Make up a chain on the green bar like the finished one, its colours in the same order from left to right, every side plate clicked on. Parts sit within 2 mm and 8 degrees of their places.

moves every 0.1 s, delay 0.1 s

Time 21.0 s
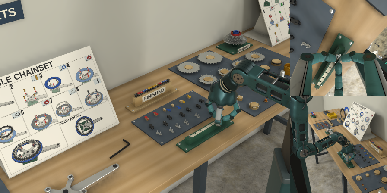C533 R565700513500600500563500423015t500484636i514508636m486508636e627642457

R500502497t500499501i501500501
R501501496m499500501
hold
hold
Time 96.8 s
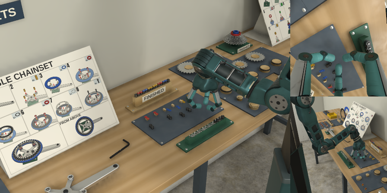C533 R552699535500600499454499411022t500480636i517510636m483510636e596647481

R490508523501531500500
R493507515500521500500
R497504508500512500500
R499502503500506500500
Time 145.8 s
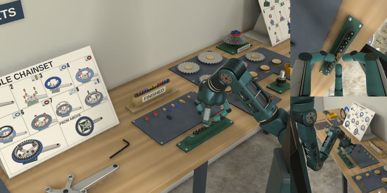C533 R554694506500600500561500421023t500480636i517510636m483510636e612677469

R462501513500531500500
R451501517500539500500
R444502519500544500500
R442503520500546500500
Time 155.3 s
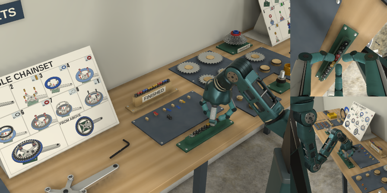C533 R560696509500600500564500423022t500480637i516510636m483510636e616677467

R500496500
hold
hold
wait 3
Re504494497
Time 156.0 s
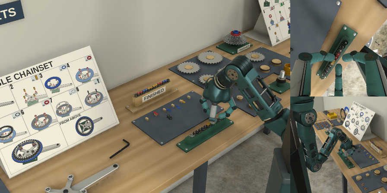C533 R560695509500600500564500423022t500480637i516510636m483510636e615677467

R500501500e507489495
Re509485494
Re510484494
Re510482493
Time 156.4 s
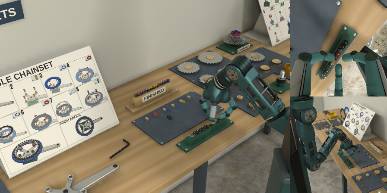C533 R560695510500600499564500423022t500480637i516510636m483510636e617673466

Re510480493
Re510479494
Re509478494
Re508478495
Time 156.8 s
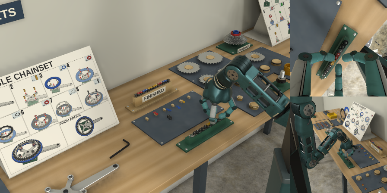C533 R560695509500600499564499423022t500480637i516510636m483510636e622662463

Re507479495
Re506481496
R500499500e505484497
Re504486498
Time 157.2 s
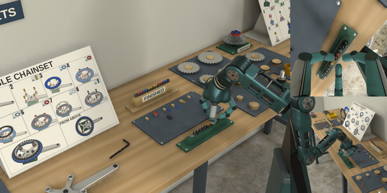C533 R560695509500600499564500423022t500480637i516510636m483510636e624656461

Re503489498
hold
hold
hold
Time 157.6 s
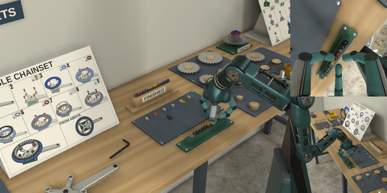C533 R560695509500600500564500423022t500480637i516510636m483510636e625651461

hold
R499499501500502500500
R497499502500505500500
R491499504501511500500
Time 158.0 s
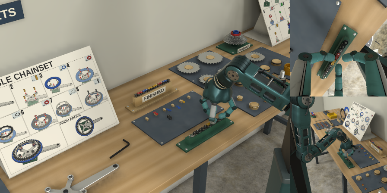C533 R559695510500600500561500421022t500480637i516510636m483510636e624651461

R485500506500519500500
R478500510500530500500
R472501513500538500500
R465502516500545500500
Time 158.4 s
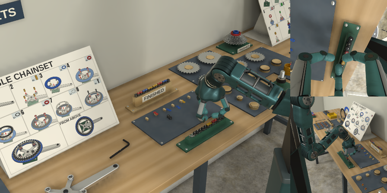C533 R552695513500600500532500405022t500480637i516510636m483510636e618652466

R462503517500550500500
R462505517500552500500
R463506517500550500500
R468507515500544500500
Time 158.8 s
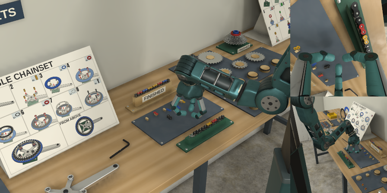C533 R534697521500600500452500412022t500480637i516510636m483510636e587646479

R474508512500536500500
R482507508500526500500
R489505505500517500500
R494503503500509500500
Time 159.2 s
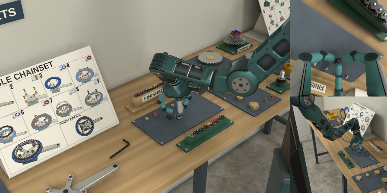C533 R526700525500600500421500439022t500480637i516510636m483510636e572637487

R497502501500504500500
hold
hold
hold
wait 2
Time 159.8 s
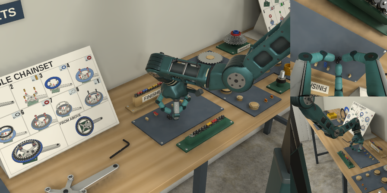C533 R525700525500600500419500442022t500480637i516510636m483510636e570636487

R501502500
R501504500500501500500
R500507500
R500509500500502500500
R500509500
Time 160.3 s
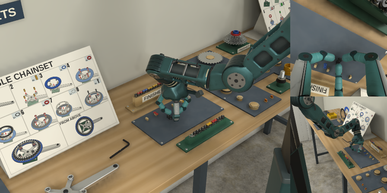C533 R525702525500600500418500443022t500480637i516510636m483510636e570636488

R500506500
R501502499
R503501496m499500501
R505501493
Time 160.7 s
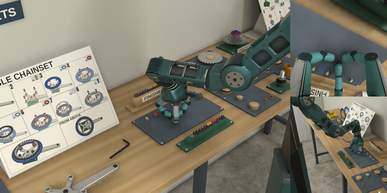C533 R525705525500600500417500444022t500480637i516510636m484509636e570635488

R506500492
R504500495m499501502
R502500498
R499497500
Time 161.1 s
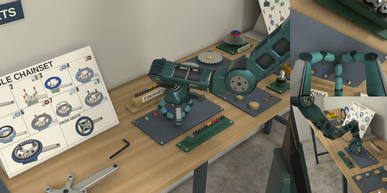C533 R527705522500600500417500444022t500480637i516510636m483510636e572637486

R497495501
R492494503
R488494504m500500499
R488496503
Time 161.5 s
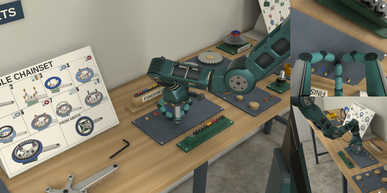C533 R525703523500600500417500444023t500480637i516510636m483510637e569635487

R492498502
R497500501
hold
R500500500
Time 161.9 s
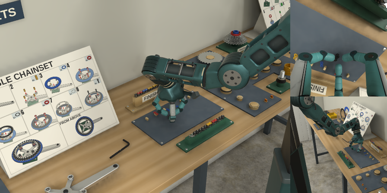C533 R522702523500600500417500444023t500480637i516510636m483510636e567634488

hold
hold
R500500501500502500500t500502499i499499499m501499499
R499500503500505500500i498499499m502499499
R499500504500507500500i499499500m501499500
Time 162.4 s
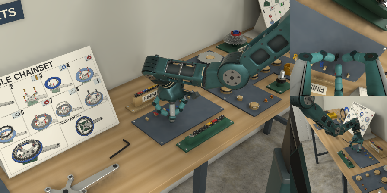C533 R522702524500600500416500446022t500481636i516509636m483510636e566633488

R498499504500508500500i499499500m501499500
R499500503i501500501m500500501
Rt500500501
hold
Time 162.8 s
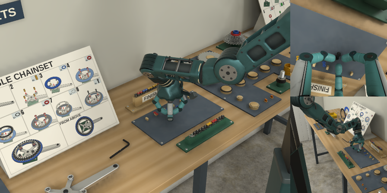C533 R521702525500600500412500453020t500482636i515509636m484509636e564631490

hold
hold
R500503500
R500507499
R500509499
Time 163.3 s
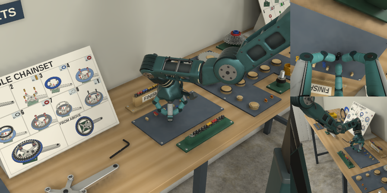C533 R521703525500600500412500453020t500482637i516509636m484509637e564630490

R500509500500499501500
R500506500
R501504500
hold
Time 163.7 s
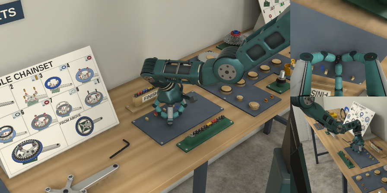C533 R521706525500600500412500452020t500482637i516509636m484509637e564630490

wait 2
Rt500505500i496498500m504497500
hold
Rt500505500i496498500m505497500
Rt500499500m502499500
